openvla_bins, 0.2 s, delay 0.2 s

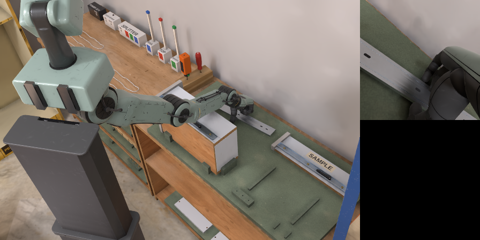R 288 -17 2019, 10 72 69, 68 -55 48, 30, tips 22 22 130, 22 90 132, 8 52 90, -14 48 80. Base. Camera 2252, -13 -69 -71

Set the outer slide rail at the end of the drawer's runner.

128 128 128 128 128 128 61 128 131 126 129 126 126 128 128 128 128 128 128 128 128 128
